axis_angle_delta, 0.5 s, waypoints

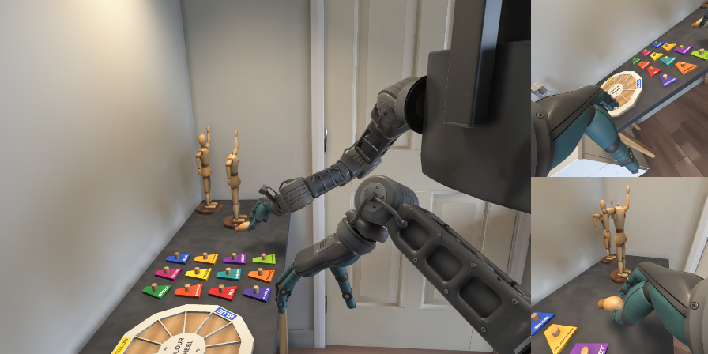R 399 -468 86, 58 -24 -78, -25 -96 11, 13, tips 15 28 124, 15 66 125, 6 45 62, -10 43 56. L 389 1 136, -1 -2 -100, -90 43 -1, 96, tips 15 12 123, 21 -106 124, 4 -106 125, -13 -107 122. Camera 607 481 524, -26 -92 -28, -96 28 -5

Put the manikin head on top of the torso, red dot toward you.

right position: -1.8 -3.2 7.1; rotation: -0.50 0.39 0.77 35.4; gripper: 0.0; thumb: 0.2 2.0 -0.6; index: 0.3 -1.9 -0.7; middle: 0.0 0.0 0.0; ring: 0.0 0.0 0.0
left position: 0.0 -0.1 0.0
